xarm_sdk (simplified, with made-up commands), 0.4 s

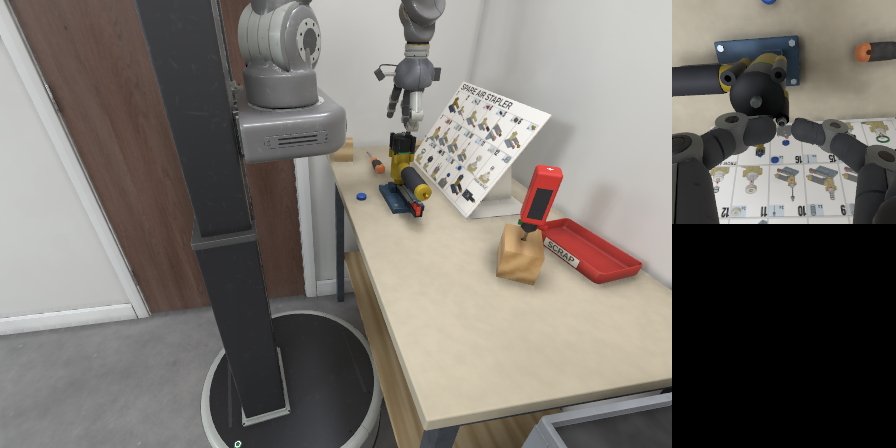R 406 140 1015, -2 -2 -100, 24 97 -2, 12, tips 0 -19 158, 30 121 160, 0 17 160, -30 120 161. Base. Camera -32 -681 1295, 22 81 -54, 96 -28 -1
arm.set_servo_cartesian([405.8, 140.1, 1015.2, -178.7, -0.6, 165.9])
arm.set_gripper_position(69)
arm.move_thumb(0.0, -19.0, 158.2)
arm.move_index(30.3, 121.0, 159.7)
arm.move_middle(0.0, 16.6, 160.3)
arm.move_ring(-30.3, 119.8, 161.3)
base.move(0.0, 0.0, 0.0)

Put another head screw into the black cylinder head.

arm.set_servo_cartesian([405.9, 140.3, 1026.4, -178.7, -0.6, 165.9])
arm.move_thumb(0.0, -19.0, 158.3)
arm.move_index(30.3, 125.0, 156.7)
arm.move_middle(0.0, 16.7, 160.2)
arm.move_ring(-30.3, 125.0, 157.2)
